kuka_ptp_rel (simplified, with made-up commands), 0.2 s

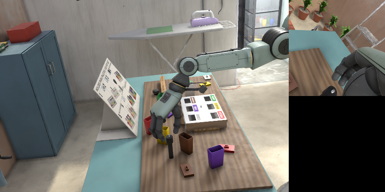R joints 7 37 52 19 -58 -33, 800 -18 127, -1 0 -100, 94 34 -1, 45, tips 20 24 149, 30 89 150, 8 88 150, -13 48 80. Torso joints 782. Base. Camera 986 843 724, -12 -89 -44, -97 19 -12

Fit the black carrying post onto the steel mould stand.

PTP_REL {A1 0.02, A2 0.67, A3 -3.98, A4 0.76, A5 3.10, A6 -1.36}
GRIP(45.7)
